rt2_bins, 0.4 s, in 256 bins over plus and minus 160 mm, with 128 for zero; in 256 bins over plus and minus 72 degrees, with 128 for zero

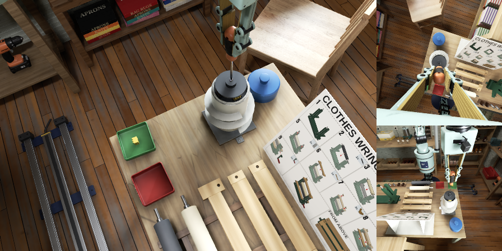R 849 348 433, 0 0 -100, 16 -99 0, 31. Camera 599 -61 1034, 10 40 -91, 90 -42 -8

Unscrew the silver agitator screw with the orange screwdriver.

0 117 131 145 126 129 126 255
